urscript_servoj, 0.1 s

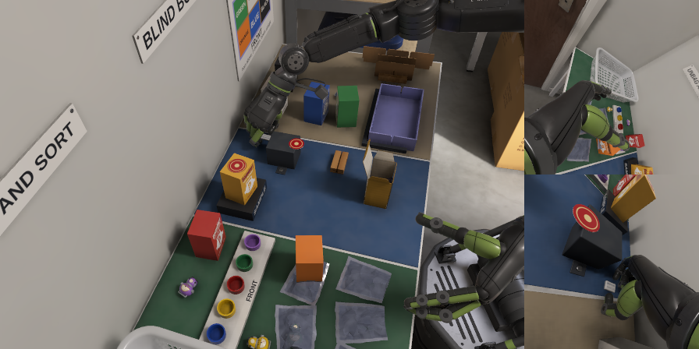R joints 81 28 -98 35 119 -42 -56, 702 -283 -3, 15 -14 -98, 70 72 1, 17, tips 17 24 107, 17 69 107, 6 43 74, -10 40 66, -21 39 60. L joints 32 35 -13 134 10 -94 134, 528 256 257, 87 -44 -22, -35 -87 33, 96, tips 15 12 123, 21 -106 124, 4 -106 125, -13 -107 122, -28 -104 102. Torso joints 352. Base. Camera 731 528 789, -1 -66 -75, -99 10 -7
servoj([1.4064, 0.4948, -1.7151, 0.6042, 2.0756, -0.7332, -0.9805]) # right
rq_move(209) # right
set_thumb([0.017, 0.024, 0.107]) # right
set_index([0.017, 0.069, 0.107]) # right
set_middle([0.006, 0.043, 0.074]) # right
set_ring([-0.010, 0.040, 0.066]) # right
set_little([-0.021, 0.039, 0.060]) # right
servoj([0.5618, 0.6033, -0.2296, 2.3403, 0.1704, -1.6472, 2.3438]) # left
rq_move(0) # left
set_thumb([0.015, 0.012, 0.123]) # left
set_index([0.021, -0.106, 0.124]) # left
set_middle([0.004, -0.106, 0.125]) # left
set_ring([-0.013, -0.107, 0.122]) # left
set_little([-0.028, -0.104, 0.102]) # left
set_torso([0.352])
set_base([0.000, 0.000, 0.0000])

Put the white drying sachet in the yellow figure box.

servoj([1.4033, 0.4920, -1.7152, 0.5986, 2.0757, -0.7342, -0.9830]) # right
rq_move(226) # right
set_thumb([0.017, 0.029, 0.107]) # right
set_index([0.017, 0.065, 0.108]) # right
servoj([0.5628, 0.6027, -0.2305, 2.3392, 0.1702, -1.6471, 2.3436]) # left
set_base([0.000, 0.000, -0.0002])
